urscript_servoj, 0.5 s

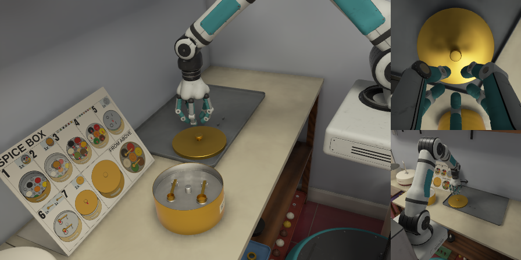R joints -15 34 97 0 48 -136, 600 149 122, 0 0 -100, -87 49 0, 37, tips 0 -27 147, 25 -8 147, 15 21 146, -16 21 146, -26 -8 146. Torso joints 658. Base. Camera 1 960 708, 51 -68 -53, -83 -55 -9
servoj([-0.2654, 0.5992, 1.6992, 0.0042, 0.8435, -2.3665])
rq_move(196)
set_thumb([0.000, -0.027, 0.147])
set_index([0.025, -0.008, 0.147])
set_middle([0.015, 0.021, 0.146])
set_ring([-0.016, 0.021, 0.146])
set_little([-0.026, -0.008, 0.146])
set_torso([0.658])
set_base([0.000, 0.000, 0.0000])

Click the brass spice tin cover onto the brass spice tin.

servoj([-0.2316, 0.7211, 1.6850, 0.0046, 0.7356, -2.4003])
set_thumb([0.000, -0.026, 0.146])
set_middle([0.015, 0.022, 0.146])
set_ring([-0.015, 0.021, 0.146])
set_little([-0.025, -0.008, 0.146])
set_base([0.000, 0.000, 0.0002])
